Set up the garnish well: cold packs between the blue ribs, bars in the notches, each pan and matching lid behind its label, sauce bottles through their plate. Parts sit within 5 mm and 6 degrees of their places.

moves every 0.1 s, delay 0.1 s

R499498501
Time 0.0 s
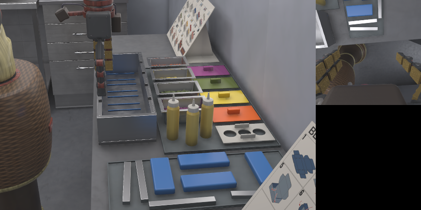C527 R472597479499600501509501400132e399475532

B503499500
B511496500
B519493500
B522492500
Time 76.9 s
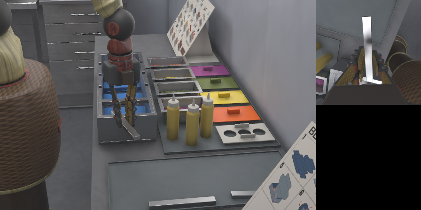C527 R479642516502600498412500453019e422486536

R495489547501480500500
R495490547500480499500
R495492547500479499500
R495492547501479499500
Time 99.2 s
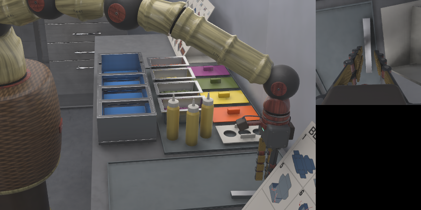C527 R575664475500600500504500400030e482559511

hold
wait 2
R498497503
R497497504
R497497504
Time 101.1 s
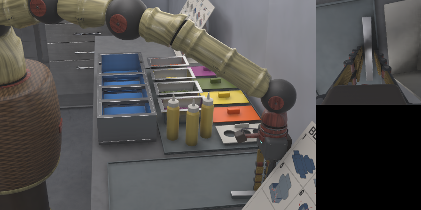C527 R575673475500600500504500400030e483566511

hold
hold
hold
hold
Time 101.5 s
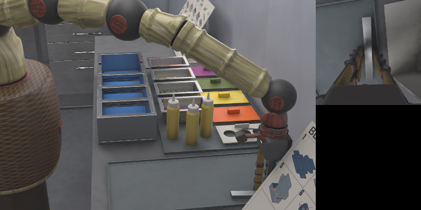C527 R576673475500600500504500400024e483566510

hold
hold
R498498502500500500491
R497491502
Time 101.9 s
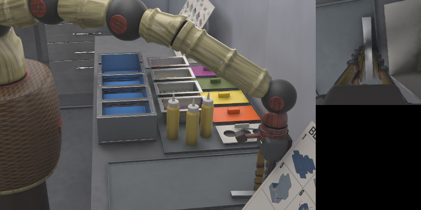C527 R576673475500600500504500400020e483566510

R497479502
R496462504
R493449509
R489443515
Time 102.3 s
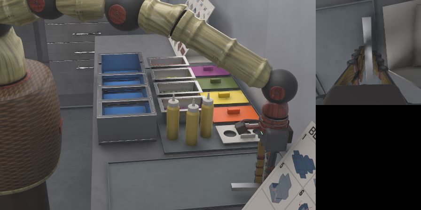C527 R575665476500600500504500400019e482560511

R485444522
R481450529500499500500
R478455535
R475462540
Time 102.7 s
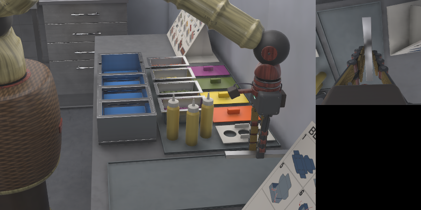C527 R569644485501600499505499400019e476537516

R472468544
R471475547
R469479548501499500500
R469483549
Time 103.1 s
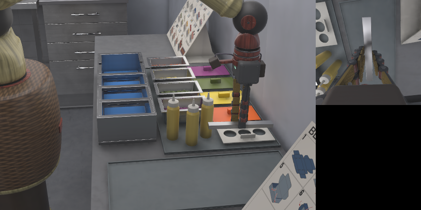C527 R558632502501600499505499400019e467517526

R468486550
R468490551
R468493551
R468495551501499500500
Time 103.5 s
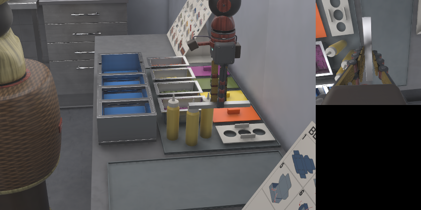C527 R546628521502600499506499400019e456504536

R468496551
R468497550
R468498550
R468499550
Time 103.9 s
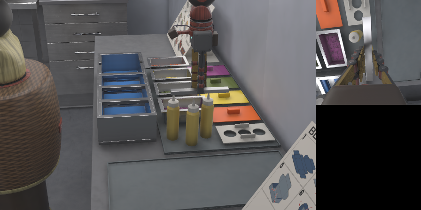C527 R533627541503600500506499400019e447496545

R468500550501499500500
R468499549
R468499549
R468499549501499500500
